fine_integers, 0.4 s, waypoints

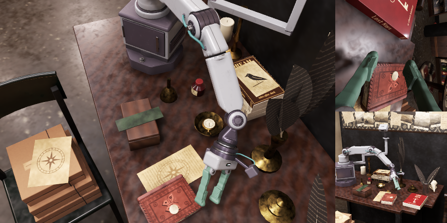R 497 437 98, 73 6 -68, 60 -51 61, 44. Camera 776 460 836, -52 -27 -81, -46 89 0
49680,43663,9759,22419,13074,10284,4439

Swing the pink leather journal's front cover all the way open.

50863,44159,9133,22253,12741,10810,4432
